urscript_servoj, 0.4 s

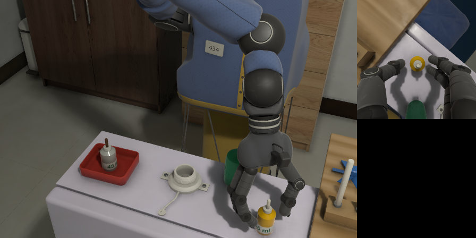R joints 132 1 -116 97 -50 20 -113, 755 249 973, 28 20 -94, 57 -82 0, 55, tips 0 -40 177, 15 38 178, -15 38 178. Torso joints 470. Camera 1391 300 1671, -75 -29 -60, -36 93 0
servoj([2.3008, 0.0157, -2.0218, 1.6866, -0.8713, 0.3532, -1.9801])
rq_move(162)
set_thumb([0.000, -0.040, 0.177])
set_index([0.015, 0.038, 0.178])
set_middle([-0.015, 0.038, 0.178])
set_torso([0.470])

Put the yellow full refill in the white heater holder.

servoj([2.3003, 0.0172, -2.0218, 1.6877, -0.8701, 0.3509, -1.9799])
rq_move(180)
set_thumb([0.000, -0.034, 0.177])
set_index([0.015, 0.033, 0.178])
set_middle([-0.015, 0.032, 0.178])
